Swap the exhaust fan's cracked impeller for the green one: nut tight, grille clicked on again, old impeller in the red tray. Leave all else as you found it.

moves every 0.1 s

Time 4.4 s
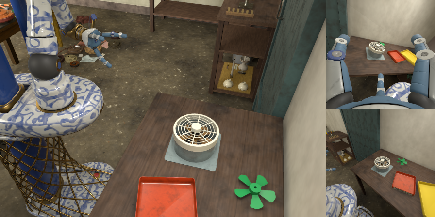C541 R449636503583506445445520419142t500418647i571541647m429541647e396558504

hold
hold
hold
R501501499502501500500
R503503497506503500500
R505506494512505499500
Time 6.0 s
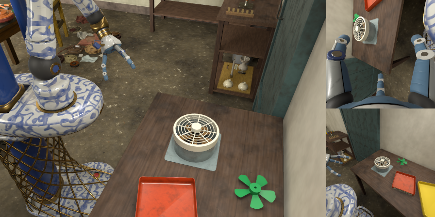C541 R460658495545571445463570561142t500418647i571541647m429541647e406552485

R521508503549549479500e498494471
R524503503549553479500
R526500501548557480500
R526499498547560482500
R526498494545563484500
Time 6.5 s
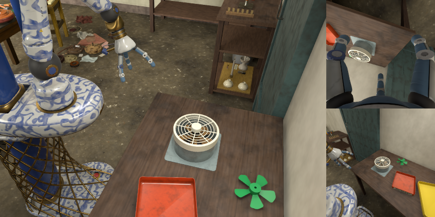C541 R473660497535592480565492575142t500418647i571541647m429541647e404550472

R525498490544564486500
R524498486542565488500
R524497481541564491500
R524495476540562491500
R524493472538560491500
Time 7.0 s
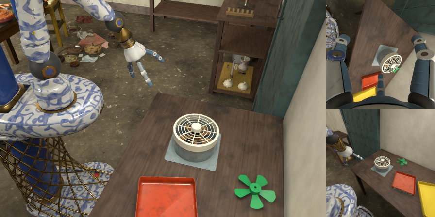C541 R487658488545589505578463449142t500418647i571541647m429541647e401549466

R523491469536557491500
R522489466534554491500e496499499
R520488464531549491500
R518488460530547490500
R514488461526540490500
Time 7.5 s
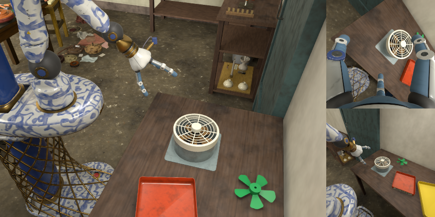C541 R498652470564577504498507400142t500418647i571541647m429541647e399549465

R510489465521533491500
R507491469518527492500
R505493474514521493500
R503494481510515495500
R501496488506509497500
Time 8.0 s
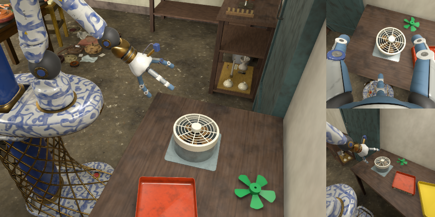C541 R502648457572569496461536415142t500418647i571541647m429541647e398549463

R501498494502504498500
hold
hold
hold
B501500500
B506499500
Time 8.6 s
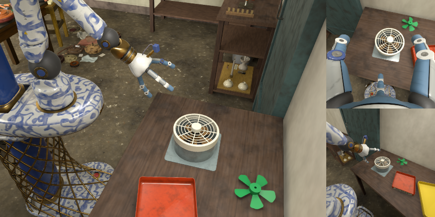C541 R502647456573568495460537416142t500418647i571541647m429541647e398549463

B514496500
B523494500
R501501499 B531492500
B538491500
B542490500
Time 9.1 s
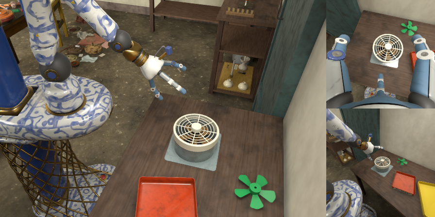C541 R514648452573568495460537416142t500418647i571541647m429541647e411549459

B543490499
B543489499
B542490500
B538491500
B532492500
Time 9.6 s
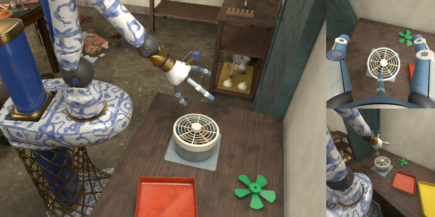C541 R537648443573568495460537416142t500418647i571541647m429541647e433549451

B524494500
B516496500
hold
hold
hold
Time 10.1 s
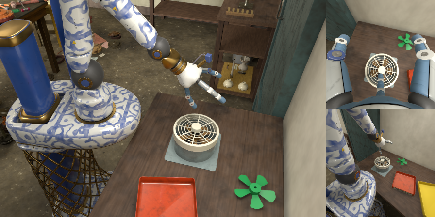C541 R544648441573568495460537416142t500418647i571541647m429541647e440549448

hold
hold
R498504500500500504500t500505500i496498500m504498500
R496509500501500508500t500511500i491495500m509495500
R495514499501500512500t500511500i490494500m510494500
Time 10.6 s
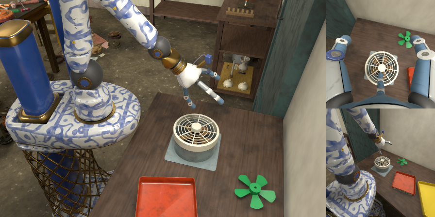C541 R543649441570571495458535416141t500421647i568539647m432539647e441549448

R493519499502500516500t500509500i491495500m509495500
R492521499502501519500t500507500i491495500m509495500
R491523499502501519500t500506500i491495500m509495500
R490525498501500519500t500505500i491495500m509495500
R490527498501500518500t500506500i491495500m509495500e530506496
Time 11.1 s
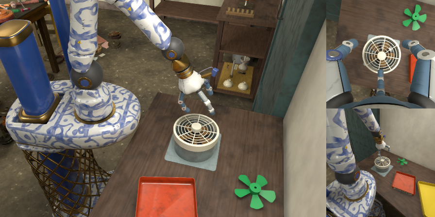C541 R537662441542591497448521417106t500436647i552530647m448530647e452550448

R492526498502501518500t500507500i491494500m509494500
R494523499502501519500t500508500i490494500m510494500
R496519500502500519500t500508500i490494500m510494500
R499516500502500518500t500508500i496498500m504498500
R500514499501500514500t500508500i496498500m504498500
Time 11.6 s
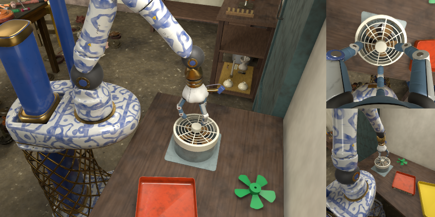C541 R533673440509600500443505418078t500448647i539522647m461522647e469555446

R500511500501500510500t500508500
R500506500t500503499i494497499m506497499
R500502500500500502500t500513498i481489495m519489495
Rt500503500i500500499m500500499
Ri505503501m495503501
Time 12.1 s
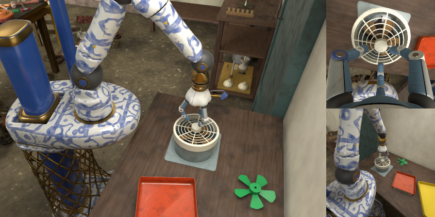C541 R533677440499600500443500418052t500461646i527516645m473516645e475558446

Rt500500501i502501502m498501502
R502504499t500505500
R503509499500500499500
R503516499t500505500i496497500m504497500
R502521500t500505500i496497500m504497500
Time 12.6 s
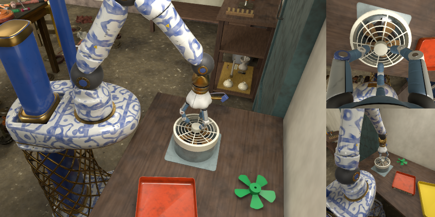C541 R534680440500600500443500418053t500464647i529517647m471517647e478560446

R501519500t500505500i496498500m504498500
R500513500t500505500i496498500m504498500
R500507500t500505500i496498500m504498500
Rt500505500i496498500m504498500
R500500500t500505500i496498500m504498500
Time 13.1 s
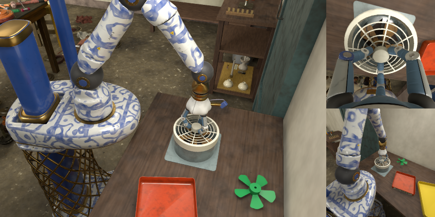C541 R534687440500600500443500418040t500471647i524514647m476514647e483562445

Rt500505500i498499500m504498500
Rt500505500i500500499m500500499
Rt500509497i487493495m512493495
Rt500520490i473485485m526485485
Rt500522488i471483482m529483482
Ri472484483m528484483
hold
Rm527485484
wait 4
R499498500
hold
Rt500522489i470484482m529484482
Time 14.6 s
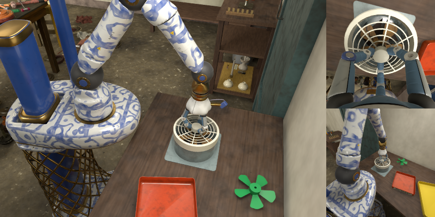C541 R534687440500600500443500418032t500477646i521512646m480512646e482562445

hold
Rt500525486i467482478m532482478
Rt500529483i463480473m536480473
R499496500
R499494499
R500492499
R500493500t500524487i467482478m532482478
R500494500t500520491i472485484m527485484
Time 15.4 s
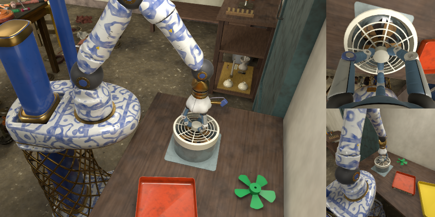C541 R534684440500600500443500418031t500477646i521513646m479512646e481561446

R500495500t500523488i469483480m530483480
Rt500526486i466481477m534481477
Rt500529484i463479473m537480473
hold
hold
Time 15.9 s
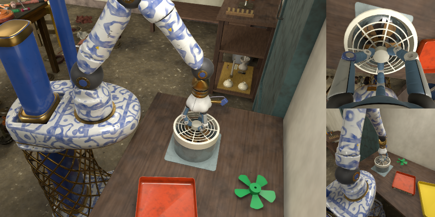C541 R534683440500600500443500418031t500477646i521512646m480512646e480561446

R500494500500501500500m536480473
R501487501
R507480506
R517477512
R530483522500499500500
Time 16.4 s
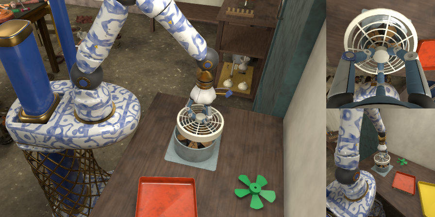C541 R538676442500600500442500419031t500477646i521512646m480512646e478559447

R539492529
R544498533500498500500
R545499533500498500500
R545500533501498500500
R545501533501498499500
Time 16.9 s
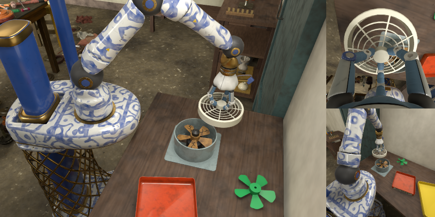C541 R560674459499600500444499417031t500477646i521512646m480512646e492570454

R544503533500498499500
R542508532500498499500e530535512
R534520525
R525532517501501499500
R514539510501502499500
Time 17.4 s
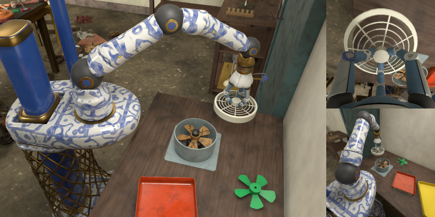C541 R581684475499600500446499416031t500477646i521512646m480512646e507588461

R506543504500503499500
R501542501500503499500
R499538500500502499500
R499528499i462480473
R500518499500501499500
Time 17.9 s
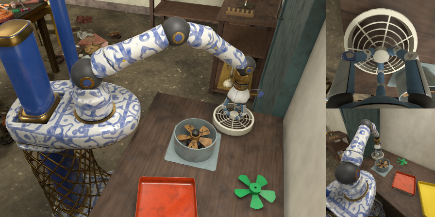C541 R582703475499600500443500418031t500477646i521513646m480512646e513600463

R500512500
R500508500
R499504500
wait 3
Rt500515493i479489489m521489489
R500500500t500501500i499500500m501500500
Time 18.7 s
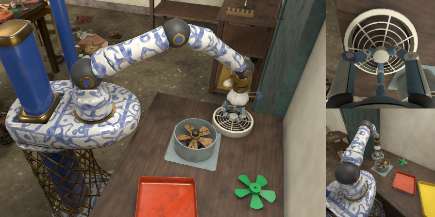C541 R582706475500600500442500418032t500477646i521513646m479512646e513601463

R500499500t500499500i501500500m499500500
R500497499t500499500i501500500m499500500
R499492499t500498500i501500500m499500500
R500484500501502500500i501501500m499501500
R500472500500503500500t500495500i503502500m497502500
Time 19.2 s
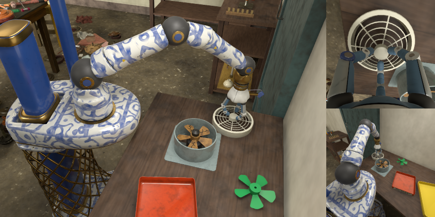C541 R582701475500600500441500420038t500474646i524514647m477513647e513599463

R499463499500504500500
R495461497500504500500m497502500
R490464492500506501500
R485473488500511501500i501500500
R480482485500516500500e484475492
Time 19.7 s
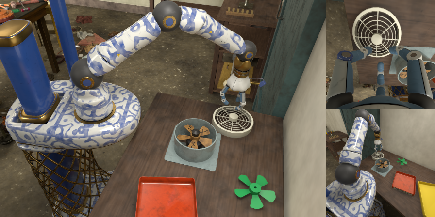C541 R578684472500600500432500427045t500469646i526516647m473515647e506586462

R474490482500518500500
R470495478500518501500
R468498477500518501500
R468499477500518501500
R468499476500518501500
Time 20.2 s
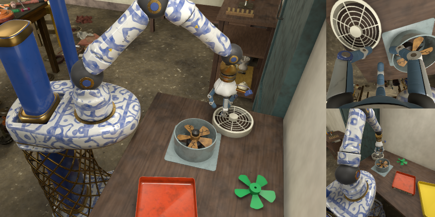C541 R560682459500600500410500457046t500469646i527515647m473516647e495573458

R468500476500518501500
R468500476500518500500
R467499476499518500500
R466500475499517501500
R466501475500515501500e484488499
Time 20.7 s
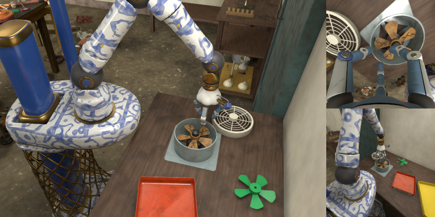C541 R542682446500600500401500488046t500469646i527515647m473516647e485564455

R470502478500515501500e487491503
R476503483500516501500e492495506
R487506490500512501500e499500506
R495508496499507501500e504503506
R499506499e504503504
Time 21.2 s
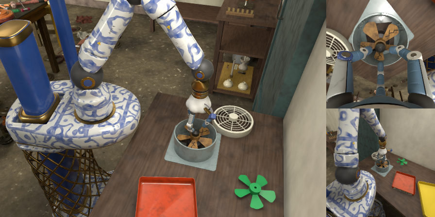C541 R534685440500600500400500510046t500469646i527515647m473516647e482562457

Re502501502
R500500500500500500500
hold
Rt500502500i497499500m502499500
R500502499500503500500t500503500i495497499m504497499
R501504499500506500500t500513496i483490493m517490493e504503506
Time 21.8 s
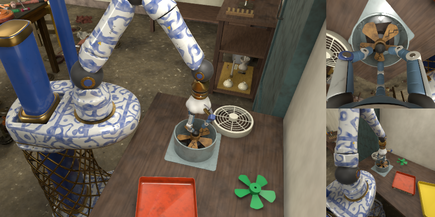C541 R534686440500600500401500513039t500472646i523514646m476514646e483563457

R501508499500508500500t500501500i499499500m501499500e507506510
R501511500500509499500t500509497i489494496m511494496e509508511
R501514500500507500500t500496502i507504503m494504503e511510511
R500515500e511510509
R500513500m493504503e509509507
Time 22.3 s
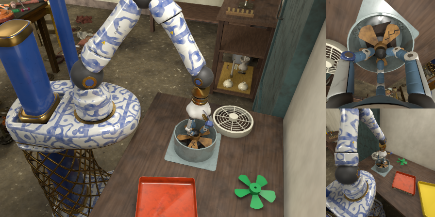C541 R534692440499600500403499523033t500475646i521512646m479512646e488567462

R500509500e506506505
R500504500e503503503
Rt500499500e501501501
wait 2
R500500500t500505500i496498500m504497500
R499501500500499500500
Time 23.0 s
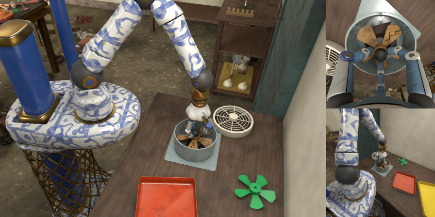C541 R535694440500600500403500523036t500474646i523513646m478513647e489569464

Rm504497500
R500500499500498500500t500502500i496498500m502499500
R500501499500497500500t500499500i496498500m500501500
R500501500500495500500i499499500
R500501500500483500500t500508497i492495496m511494495
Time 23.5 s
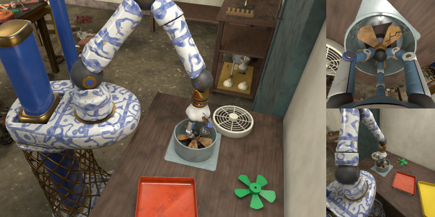C541 R534694440500600500402500519030t500477647i518511647m479512647e490569463

R500501500500464500500t500514494i485491491m518490491
R500501500500450500500t500512495i486491492m516491492
R500500499500446500500t500513494i484490491m518491491
R500500500500445500500t500514494i483489490m520490490
R500501500500445500500t500516492i480488488m522489488
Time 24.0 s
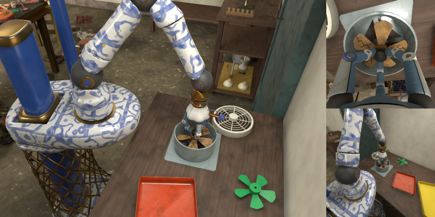C541 R534695440500600500422500437025t500479646i517510646m482510646e489567455

R500501500500445500500t500518492i478487487m524488487
R500501500500446500500
R500501500500446500500
R500501499500445500500
R500501499500445500500
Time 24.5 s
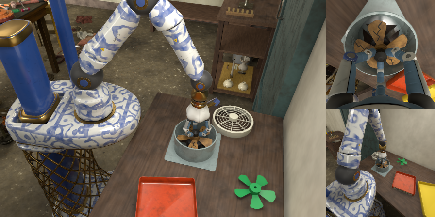C541 R534695440500600500513500401024t500480646i517510645m482510646e488566447

R500501500500445500500
R500501500500445500500
R501502500500446500500
R501502500500446500500
R501501500500445499500
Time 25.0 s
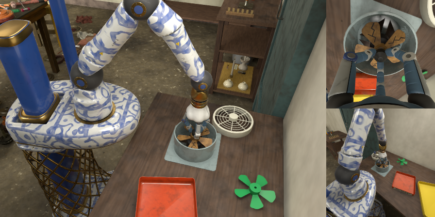C541 R534695440500600500587500450024t500480646i517510645m482510646e487567438

R501501500500445499500m524489487
R500502500500446500500
R501501500500446500500
R501501501500445500500
R500502501500445500500
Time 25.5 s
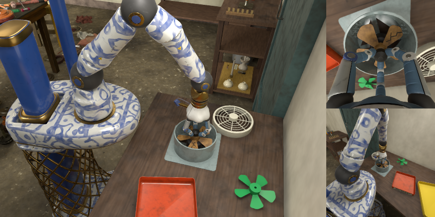C541 R534695439500600500583500556024t500480646i517510646m483510646e486568429

R500502501500445499500
R500501501500445499500
R500501501500445500500
R500501500500446500500
R500502500500446500500
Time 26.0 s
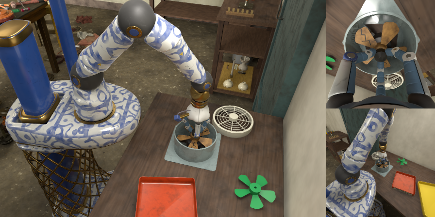C541 R534695439500600500495500600024t500480646i518510646m483510646e485571419

R500502501499445499500
R500501501499445499500
R500501500500445500500
R500502500500446500500
R500502500500446500500
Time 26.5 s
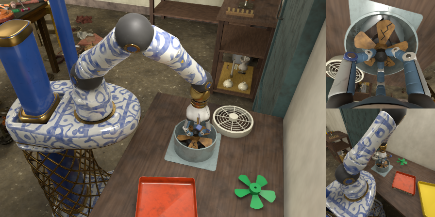C541 R534695440500600500412500548024t500481646i518510646m483511646e484576409

R500501500499445500500
R500501500499457500500
R500502500500479500500
hold
hold
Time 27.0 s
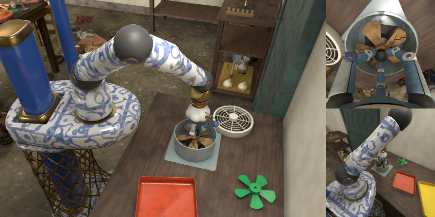C541 R534695440500600500401500489024t500481646i517511646m483511646e484580403

R500500500500500500500i478488487m524489486
hold
hold
hold
R500501500500502500500t501514493i480490489m520490489
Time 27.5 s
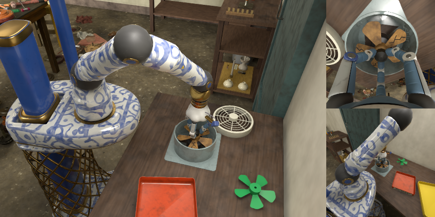C541 R534695440500600500401500489024t500481646i518511646m483511646e483580403

R500501500500503500500t500506497i491495496m509495496
R500501499500505500500t500499500i500500501m499500500
R500501499500510500500t500499500i501501500m499500500
R500501500500527500500t500499500i501501500m499500500
R500501500500545500500t500498500i502501500m499501500
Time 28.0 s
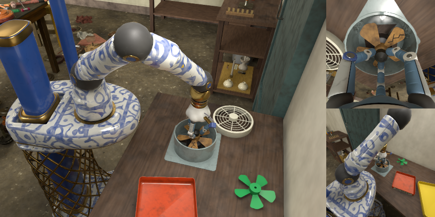C541 R534695440500600500401500511029t500479646i520512646m481512647e484578406

R500501500501554500500t500496500i504502500m496502500
R500500501501556501500t500492500i506504500m494503500
R500499501501556501500t500494501
R500499500500556501500i503502500
R500499500500555501500m498500500
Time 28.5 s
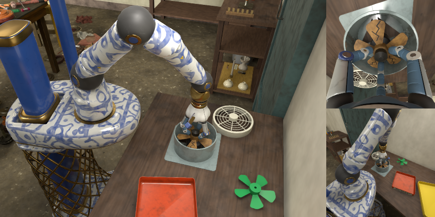C541 R534695440500600500458500591042t500471647i526515646m475515647e485572416

R500499500500555500500
R500499500500555500500
R500499500501556500500
R500500500501556500500
R500500500501555501500e502497514
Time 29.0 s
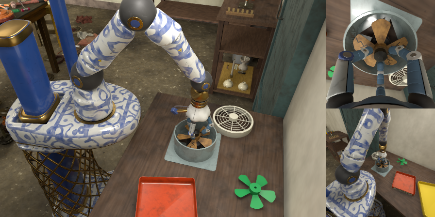C541 R534695440500600500557499582043t500471647i526515646m474515647e486568427

R500499500500555501500
R500499499500555501500
R500500500500555500500
R500500500501556500500
R500499500501556500500
